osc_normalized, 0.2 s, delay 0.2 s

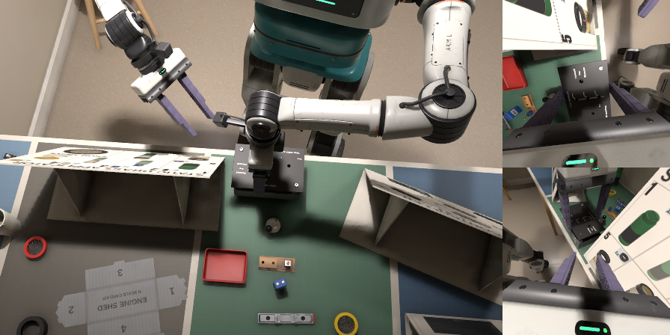R 378 -178 125, 26 64 -72, 93 -38 0, 50. L 421 -13 85, 0 0 -100, -97 -23 0, 111. Base. Camera 785 84 1023, -35 -12 -93, -31 95 0

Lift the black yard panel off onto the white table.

[0.000, 0.000, 0.000, 0.000, 0.000, 0.000, 0.21, 0.000, 0.000, 0.000, 0.000, 0.000, 0.000, -0.58, 0.000, 0.000, 0.000]
